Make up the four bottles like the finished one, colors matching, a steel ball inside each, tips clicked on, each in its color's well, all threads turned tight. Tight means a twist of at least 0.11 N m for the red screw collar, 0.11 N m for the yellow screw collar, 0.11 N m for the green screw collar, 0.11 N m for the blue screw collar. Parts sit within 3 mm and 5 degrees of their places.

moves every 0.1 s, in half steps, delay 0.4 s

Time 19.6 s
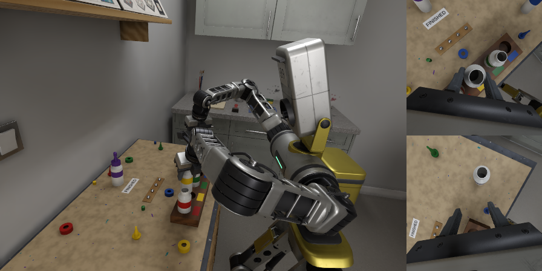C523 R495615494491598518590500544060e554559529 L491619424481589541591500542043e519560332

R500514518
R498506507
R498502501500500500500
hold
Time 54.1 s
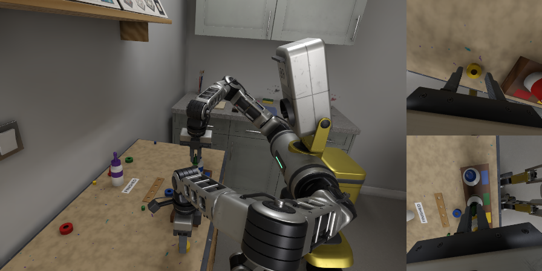C523 R497612442501598518600500493013e528552497 L493641371500600500505500600051e529566311

R500510500 L500502500
R500506500500500500515
hold
hold
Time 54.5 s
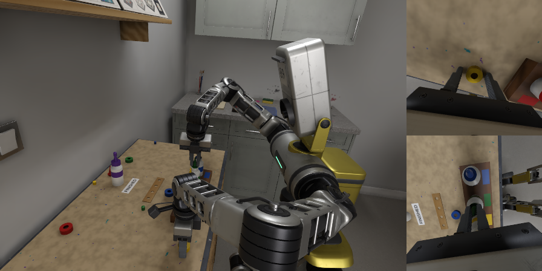C523 R497616442501598518600500493013e527554497 L493645371500600500505500600051e528568312

L500500500500500500495
hold
hold
R500494500 L498496501
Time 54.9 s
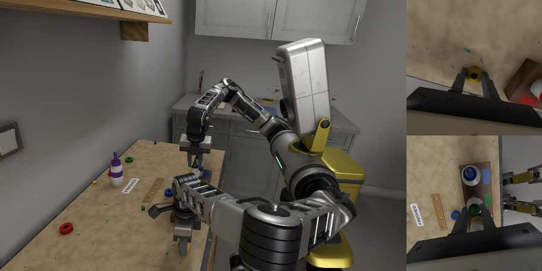C523 R497618442501598518600500493028e526554497 L493645371500600500505500600034e528568312

R500474500 L501476507500498500500
R498452501498502501500 L500452516500494500500
R489438502497504503500 L501432534500486500500
R473438505495508507500e517476498 L501420552500478500500e495452539
R444462512490516516500 L501418565500474500500
R417488517483526526500 L502418572500470500500
R397504521478532530500 L502424578500468500500
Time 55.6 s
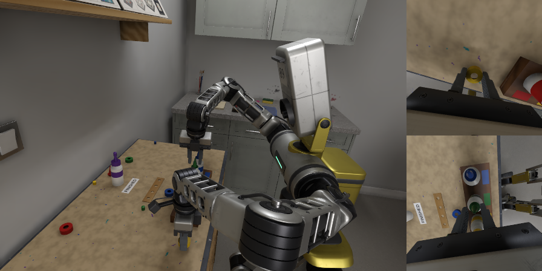C523 R497612442501598518600500492028e527553498 L493639373500600500503500600034e528566312

R389508522477534531500 L503430582500466500500e492454573
R388508521474534531500 L504440590500464500500e495458582
R388508521470532529500 L504450595500462500500e494466587
R387508522468532528500 L502462597500460500500e495474589
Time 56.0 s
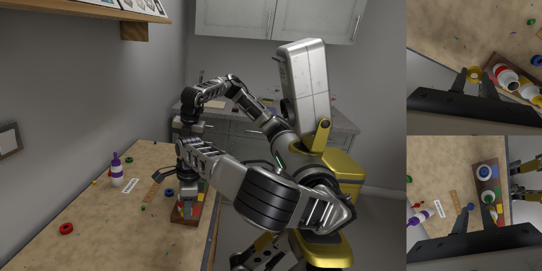C523 R485603444491599510597511480028e530551499 L493621386500600500484500599034e526555323

R387506522468532528503 L502472591501462502500e499480586
R388506521466532527500 L502490572503470500500e498492568
R388506521463530524500 L501506550502480499500
R390508520462528523500 L498510525500490500500
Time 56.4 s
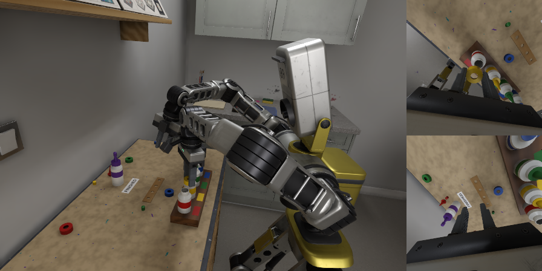C523 R461605449470595495585524452028e528557503 L494608406500600500457500590034e524546341

R392516520460528521500 L501506510500496500500
R405538516463524519500
R420562514469518516500 L500500500
R434578510475514514500
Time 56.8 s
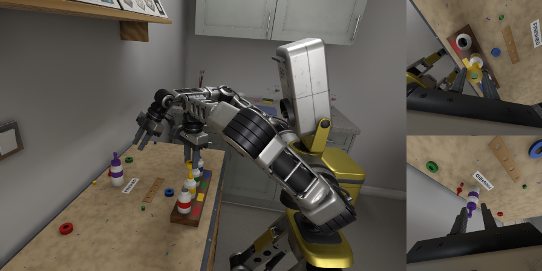C523 R436606454451585481566522428031e524565503 L494605422500600500437500578034e524544356

R448582508479510510500
R467570505487506506500
R483550502493504504500
R492526499
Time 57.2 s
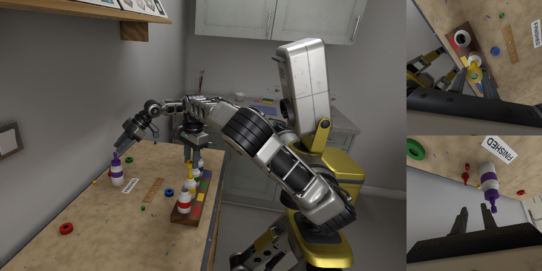C523 R415614458436571470549508413031e518577500 L494606423500600500436500577034e523544358

R496510498498500501500
R499502498
hold
hold
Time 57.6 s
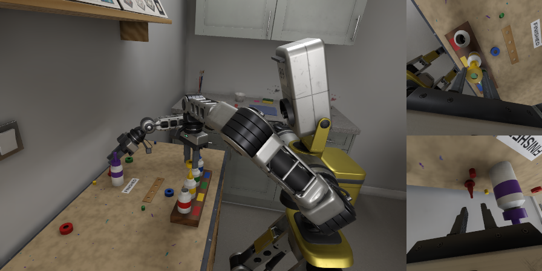C523 R407628459431564466545501410031e515589497 L494606423500600500436500577034e523544358

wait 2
R500522500 L500512500
R500542500 L500526500
R499548498 L498534501
R499538498 L499536498
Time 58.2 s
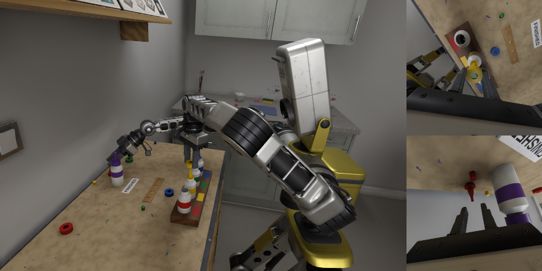C523 R407630459431563466544500410031e514590496 L494606423500600500436500577034e523544358

R502524499 L500534500
R500512500500500500479 L500530500
L500526500
L500524500
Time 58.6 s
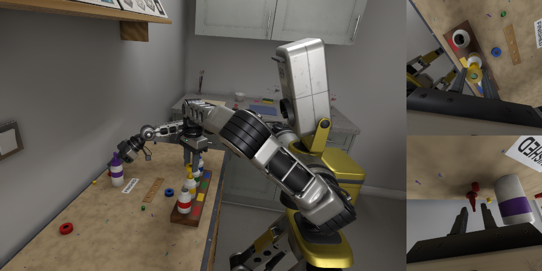C523 R407637459431564466544500410031e514594495 L494610423500600500436500577034e522546358

L500516500
R500502500500500500496 L500508500501500502517
hold
hold
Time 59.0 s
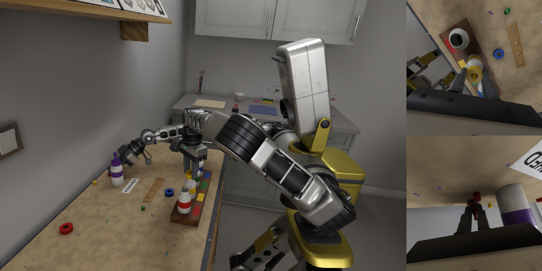C523 R407640459431563466544500410013e514596495 L494617423500600500436500577034e520548358

hold
R500498500
R500478500
R502452499 L499496498
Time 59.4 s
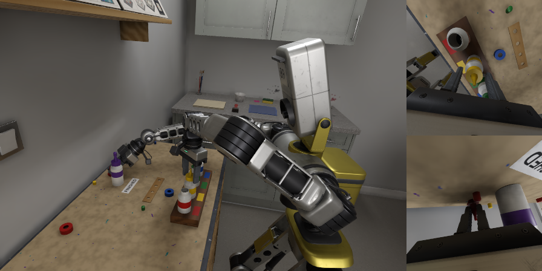C523 R407640459431563466544500410013e514596495 L494619423500600500436500577051e520549357

R510426494503496497500 L495478497
R518410487506490495500e505440506 L483464493500504503500e511486498
R525404483508486493500 L461468483501510510500
R530404479509484492500 L438482475500516516500
R531406475509482492500 L419500468500520518500
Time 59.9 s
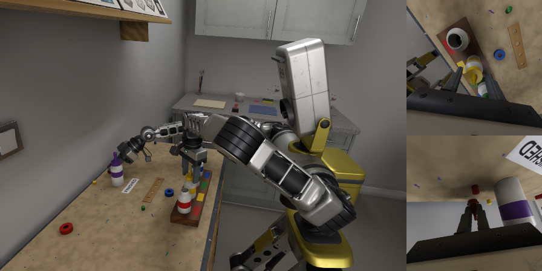C523 R407635458431563466544500410013e514593496 L494619423500600500436500577051e520549357

R534410473510480494500 L409516463500522521500
R546432468512474492500 L406524460501524523500
R559458461514466488500 L406526460498524523500e487522479
R570484452514458485500 L405526461497522524500e488520486
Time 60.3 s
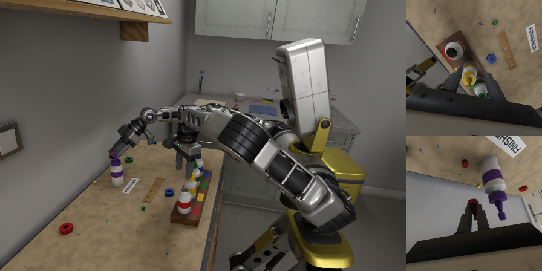C523 R412615455437568464552503415013e516580497 L486613420493600501442495581051e521548355

R579502444514452485500 L406524463497522524500
R583512443509450486500 L408524461496522522500
R583514443507448486500 L406524460494522524500
R584514445504446489500 L406522463494522524500
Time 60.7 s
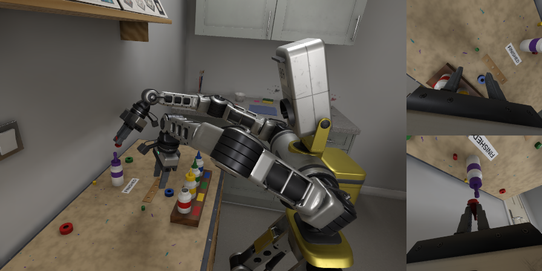C523 R422600448450576459569506428013e517572495 L465617411478597503459487590051e518553350

R585512442499446490500 L408522461494520524500
R586510443496448490500 L408524461493520525500
R586510443492448491500 L406524463491520526500
R584510445488448492500 L406522463490520525500
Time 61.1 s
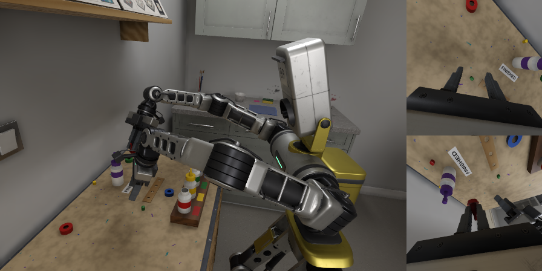C523 R441601436475584451591503459013e517571495 L445623402462592505477485596051e514560347

R583508446485448492500 L409522463490520525500
R583508443482450492500e491524489 L413526464491518524500
R583508443479450494500e489528488 L420528469492514521500
R580508446475454495500e491532489 L442528479493510517500
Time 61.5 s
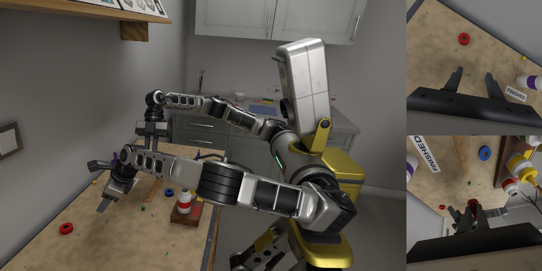C523 R460603424502583444600497498013e516574495 L424628393447584507495489599051e510570346

R573510452475460495500 L467524489495506510500
R555516465480472496500 L483514496
R533520479487482498500 L492506499500502503500
R513516491493492498500
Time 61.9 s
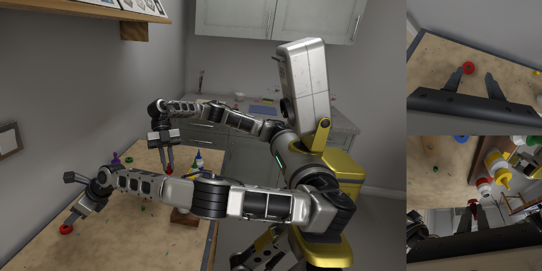C523 R479605411529575440593494538013e514580493 L405634384435575509510497599051e507583351

R505508496497498500500
R502504499
hold
hold
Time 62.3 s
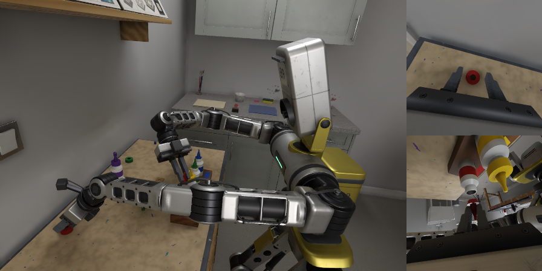C523 R491609404545564438581499558013e513587491 L400637382431572509514500599051e506589355

hold
hold
R498508501
R497518503
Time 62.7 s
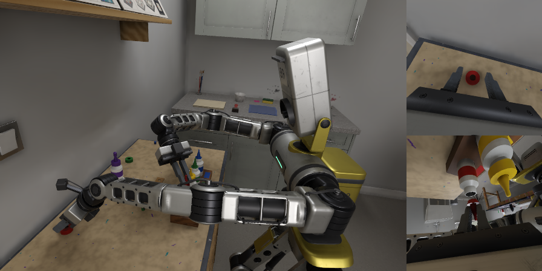C523 R492610403546564438581500559013e513588491 L400638382431572509514500599051e506589355

R498522501
R500520500
R500518500
R500514500
R500510500
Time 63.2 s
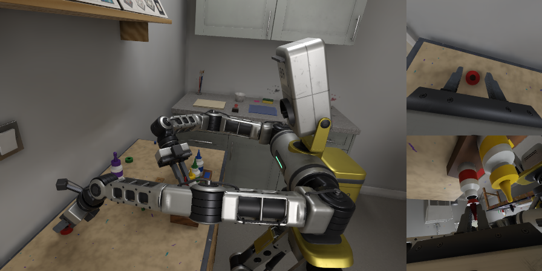C523 R491612404546564438581500559013e513589491 L400637382431572509514500599051e506589355

R500508500500500500515
hold
hold
hold
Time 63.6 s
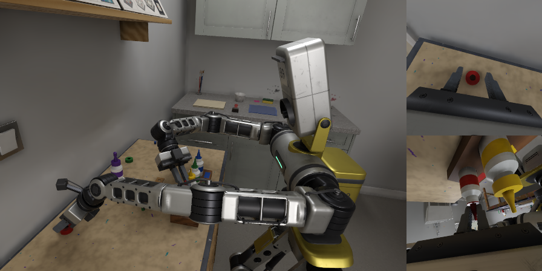C523 R491615403545563438581500559013e513591492 L400637382431572509514500599051e506589355

hold
hold
R500496500
R498476501
R495456504501498502500
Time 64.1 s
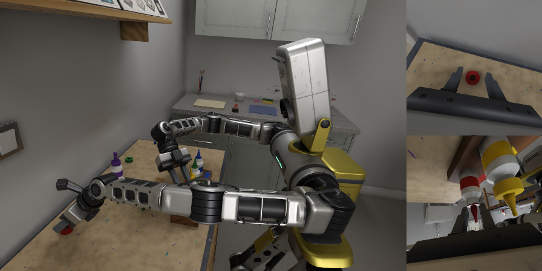C523 R491616403546563438581500559028e513592492 L400637382431572509514500599051e506589355

R489448512504498507500
R478452527506498513500
R458478550511496522500
R443508568516494531500
R435528578520492535500
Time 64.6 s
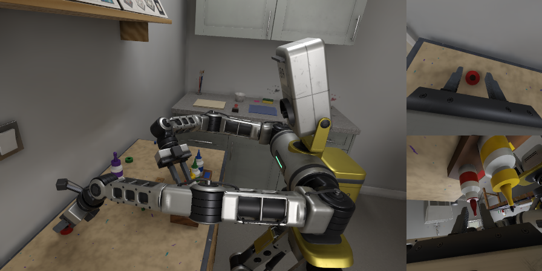C523 R491611404546564438580500559028e513589491 L400637382431572509514500599051e506589355

R434534582522492537500
R432534583524492537500e508482515
R431534585524492537500e506482513
R429534583525490534500e506490510
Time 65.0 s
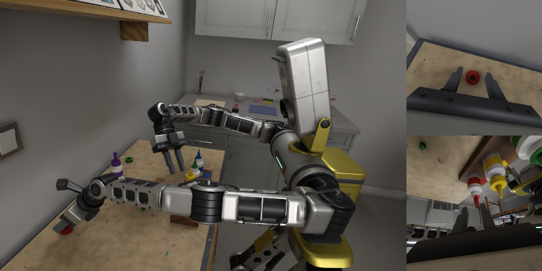C523 R482606414536575445578508562028e514582492 L400637382431572510514500599051e506589355

R429534583525490534523e508492512
R429532583526490536500e506496513
R431530585527490534500e506498513
R432530583528490532500e505502512
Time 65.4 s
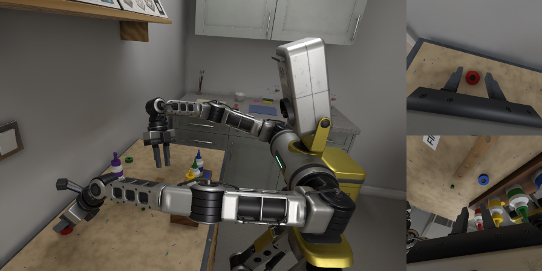C523 R467614432515591461570518569028e515579495 L400637382431572510514500599051e506589355

R431530585528488532500
R431530585530488532500
R431528585530490532500
R431526582529490530500
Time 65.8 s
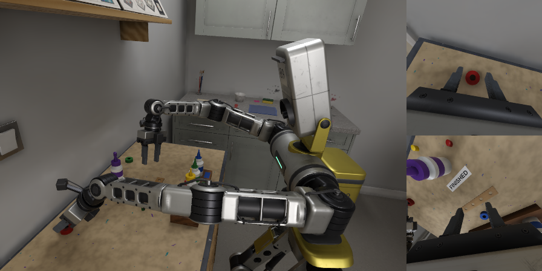C523 R451621451493598480559521578051e517578498 L400637382431572510514500599051e506589355

R431528582531490529500
R435532578531492529500
R441534570528492526500
R457530551520494517500
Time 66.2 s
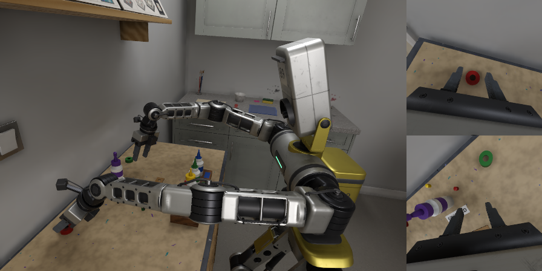C523 R435627469470595500547515587051e517580500 L400637382431572509514500599051e506589355

R473526529512498511500
R486518515507500508500
R494508505
hold
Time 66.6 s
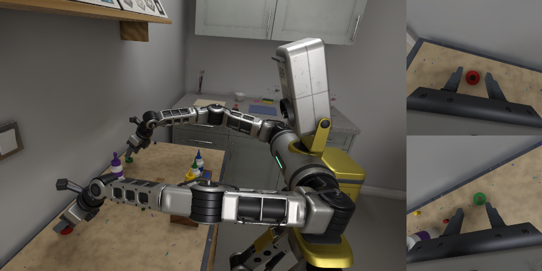C523 R421634487450585517538504592051e517584500 L400637382431572509514500599051e506589355

hold
hold
hold
hold
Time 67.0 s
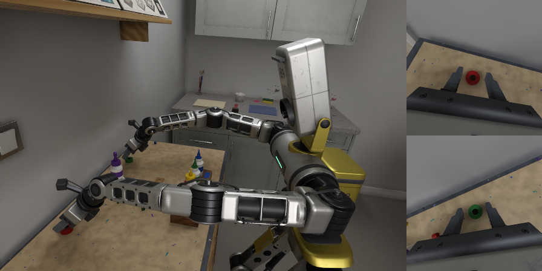C523 R417638491445581522537500593051e516587499 L400637382431572509514500599051e506589355

R500512500 L500512500
R502524499 L498524501
R500526500 L498528501
R500520500 L498520501
R500512500 L500512500
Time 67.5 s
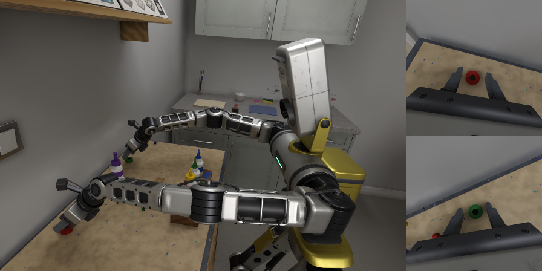C523 R417638491445581522537500593051e516587499 L400638382431572510514500599051e506589355

R500506500 L500506500
R500502500
hold
R500500500500500500480 L500500500500500500479
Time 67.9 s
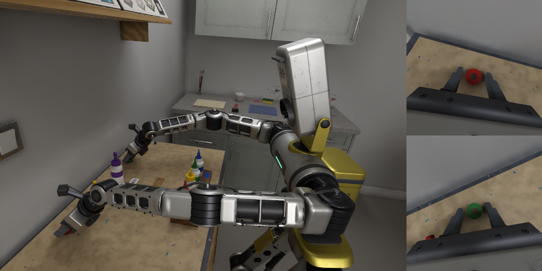C523 R417643491445581522537500593051e516589499 L400643383431572510514500599051e506592356

hold
hold
hold
R500500500500500500495
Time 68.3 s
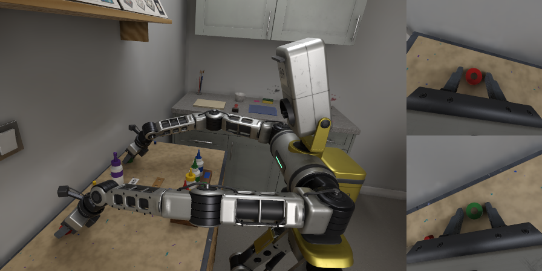C523 R417644491445581522537500593051e516590499 L400643383431572510514500599051e506593357

L500500500500500500494
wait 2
R502496499 L503496500
R509478495 L510478502500502500500
R519458489 L520460504500504500500
R538448477 L545450511500510497500
R556448464 L567450516499516496500e520420432
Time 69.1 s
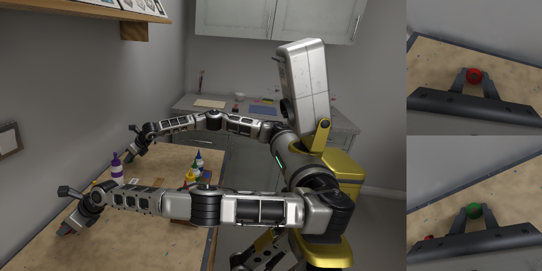C523 R417644491445581522537500593035e516590499 L400643383431572510514500599035e506593357

R570452455 L582454518498520494500
R578456450 L591458522498522494500
R581458447 L595460523499522496500
R583458449e524460519 L598460524500524497500
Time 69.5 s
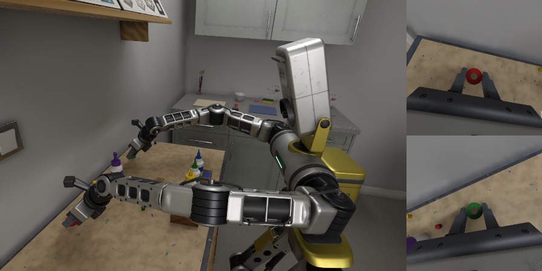C523 R423635487445581522537500593035e518585504 L407634385432572513519500598035e507583348

R583458449e522460513 L596460525500524497500
R581458447e518468508 L596460525500524497500
R583460446 L596460525500524497500
R583460446 L596460525500524497500
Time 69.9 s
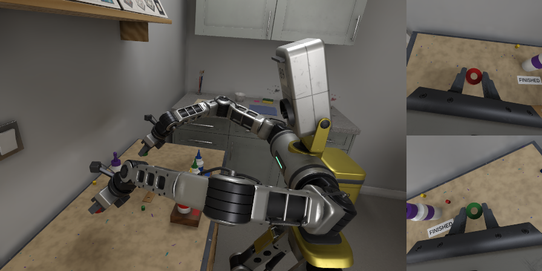C523 R441625476445581522537500593035e524577511 L427625389437574523535501594035e514568334

R583460446 L596460525500524500500e538476464
R584462445 L595458526501524502500e538478467
R584464445 L595458526501524502500e536484468
R584464445 L596460525501524502500e535488470
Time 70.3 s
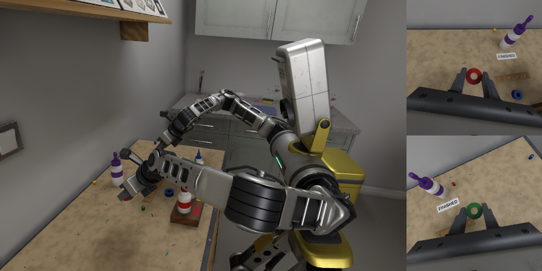C523 R459615465445581522537500593035e529569513 L448616395443575533551500586035e523560323

R584470445 L595466523504524502500e533492471
R581478447 L592474523504524502500e530494474
R564492457 L572490519503518503500
R543506470 L550504515501512502500
